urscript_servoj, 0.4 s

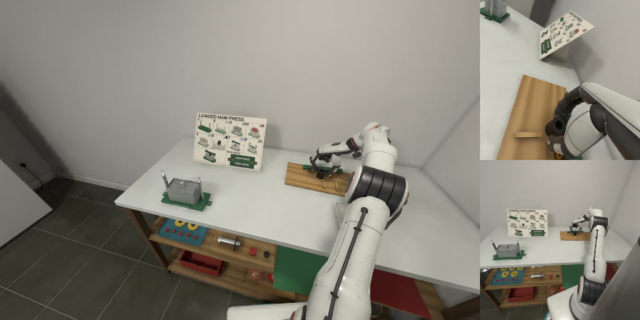R joints 38 48 51 10 92 -115, 699 -321 50, -1 1 -100, 73 68 0, 50, tips 21 31 177, 34 103 178, 9 102 178, -14 57 94, -31 55 84. Torso joints 402. Base. Camera 30 150 625, 81 -4 -59, -5 -100 0
servoj([0.6559, 0.8434, 0.8868, 0.1753, 1.6094, -2.0080])
rq_move(161)
set_thumb([0.021, 0.031, 0.177])
set_index([0.034, 0.103, 0.178])
set_middle([0.009, 0.102, 0.178])
set_ring([-0.014, 0.057, 0.094])
set_little([-0.031, 0.055, 0.084])
set_torso([0.402])
set_base([0.000, 0.000, 0.0000])

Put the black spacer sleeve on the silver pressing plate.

servoj([0.6567, 0.8453, 0.8890, 0.1783, 1.6041, -2.0101])
rq_move(191)
set_thumb([0.022, 0.038, 0.177])
set_index([0.034, 0.094, 0.178])
set_middle([0.009, 0.094, 0.178])
set_little([-0.030, 0.055, 0.085])
set_base([0.000, 0.000, 0.0002])
